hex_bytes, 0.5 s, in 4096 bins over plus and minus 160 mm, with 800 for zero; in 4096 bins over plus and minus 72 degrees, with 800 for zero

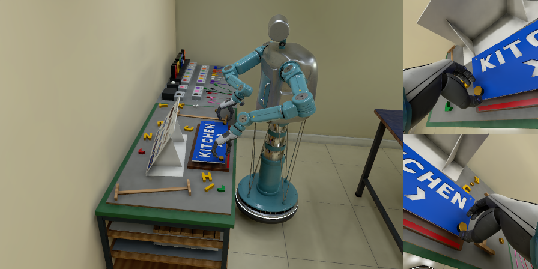R 163 899 1744, 0 100 1, -96 0 26, 41, tips 15 19 124, 23 74 125, 6 75 125. L 123 905 1359, 0 100 0, 96 0 28, 40, tips 16 -19 124, 24 -74 125, 6 -75 125. Base. Camera 1820, 1 50 86, 100 -2 0

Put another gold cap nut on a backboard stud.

76685579D80080080E92F8008008008008008008008008008D783F7E480080082A9097F98108008007E88007FF7F27FF800800800
